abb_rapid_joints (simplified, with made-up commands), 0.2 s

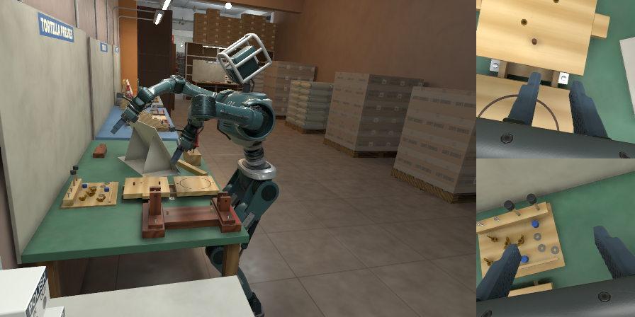R joints 109 11 -109 76 -106 65 74, 643 -24 1065, 65 -2 -76, -4 -100 0, 82. L joints 106 32 -114 133 -118 75 106, 384 90 947, 44 -2 -90, -3 -100 1, 33. Torso joints 395. Base. Camera 530 1466 1387, -30 -91 -29, -95 29 8
T_ROB_R: MoveAbsJ [109.5,10.6,-109.3,75.7,-106.4,64.7,74.2], v10, fine, tool0;
T_ROB_R: g_MoveTo 81.9;
T_ROB_L: MoveAbsJ [105.7,31.8,-113.6,133.4,-117.8,74.7,105.9], v10, fine, tool0;
T_ROB_L: g_MoveTo 33.2;
Set_torso [394.9];
Set_base [0.0,0.0,0.0];

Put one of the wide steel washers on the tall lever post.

T_ROB_R: MoveAbsJ [109.5,10.5,-109.3,75.7,-106.5,64.7,74.3], v150, fine, tool0;
T_ROB_L: MoveAbsJ [105.7,31.9,-113.6,133.5,-117.9,74.6,105.9], v150, fine, tool0;
Set_base [9.9,-18.2,-0.1];
